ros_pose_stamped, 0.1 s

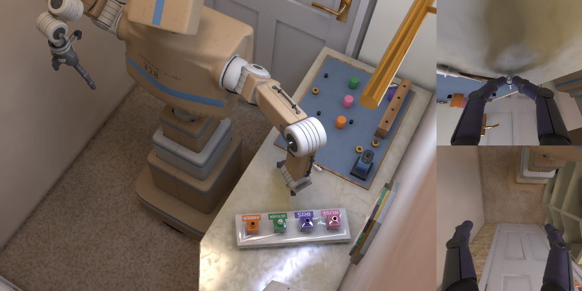R 282 -225 1210, 0 0 -100, 0 100 0, 126, tips 0 -74 146, 0 74 147. L 39 460 865, -55 -33 -77, 51 -86 0, 8, tips 0 13 147, 0 -12 148. Base. Camera 880 699 2571, -40 -26 -88, -51 86 -2
right_pose: {position: {x: 0.2817, y: -0.2252, z: 1.2100}, orientation: {x: 0.001, y: -1.000, z: 0.001, w: 0.001}}
right_gripper: {position: 0.1261}
right_thumb: {thumb_x: 0.0000, thumb_y: -0.0744, thumb_z: 0.1461}
right_index: {index_x: 0.0000, index_y: 0.0737, index_z: 0.1467}
left_pose: {position: {x: 0.0386, y: 0.4598, z: 0.8647}, orientation: {x: 0.906, y: 0.249, z: -0.330, w: 0.089}}
left_gripper: {position: 0.0083}
left_thumb: {thumb_x: 0.0000, thumb_y: 0.0129, thumb_z: 0.1469}
left_index: {index_x: 0.0000, index_y: -0.0120, index_z: 0.1479}
base: {forward: 0.0000, left: 0.0000, turn_left: 0.000}

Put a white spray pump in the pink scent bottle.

right_pose: {position: {x: 0.2817, y: -0.2253, z: 1.2100}, orientation: {x: 0.000, y: -1.000, z: 0.001, w: 0.000}}
right_index: {index_x: 0.0000, index_y: 0.0736, index_z: 0.1468}
left_pose: {position: {x: 0.0454, y: 0.4693, z: 0.8892}, orientation: {x: 0.911, y: 0.271, z: -0.299, w: 0.086}}
left_gripper: {position: 0.0000}
left_thumb: {thumb_x: 0.0000, thumb_y: 0.0076, thumb_z: 0.1444}
left_index: {index_x: 0.0000, index_y: -0.0025, index_z: 0.1433}
base: {forward: -0.0002, left: 0.0000, turn_left: -0.001}
